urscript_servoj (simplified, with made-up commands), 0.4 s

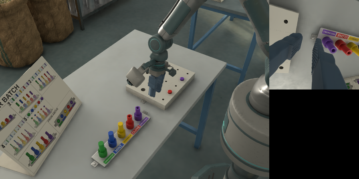R joints -3 30 121 22 27 -2, 498 69 126, 5 18 -98, 25 95 19, 26. Torso joints 269. Base. Camera 220 849 929, 31 -66 -68, -92 -39 -4
servoj([-0.0551, 0.5151, 2.1144, 0.3916, 0.4763, -0.0340])
rq_move(182)
set_torso([0.269])
set_base([0.000, 0.000, 0.0000])

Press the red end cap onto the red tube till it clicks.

servoj([0.1414, 0.5039, 2.2040, 0.3946, 0.4400, -0.2442])
